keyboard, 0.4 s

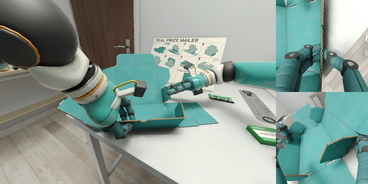R 105 185 357, -93 36 -1, 16 44 89, 126, tips 0 -95 133, 12 77 146, -12 77 145. L -26 198 203, 32 87 38, 5 38 -92, 0, tips 0 6 145, 12 -8 146, -12 -8 146. Base. Head -3 27. Camera 251, 0 45 89, 100 0 0

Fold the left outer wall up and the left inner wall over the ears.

R> a13 s3 i1 index 0 1 -2 L> a1 f3 w2 k1
